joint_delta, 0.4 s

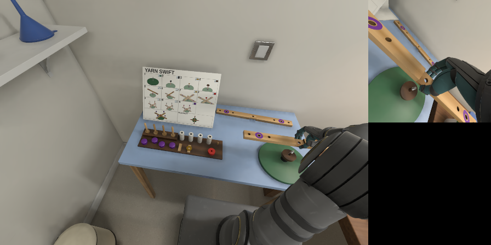R joints 10 11 -37 112 51 43 -79, 417 -239 169, 0 1 -100, 100 0 0, 31, tips 13 21 105, 18 64 105, 4 64 105. Torso joints 515. Base. Camera 16 171 683, 64 11 -76, 17 -99 0

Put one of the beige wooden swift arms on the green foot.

R509505497493502509492485t502516495i500489498m500495498 B500500500
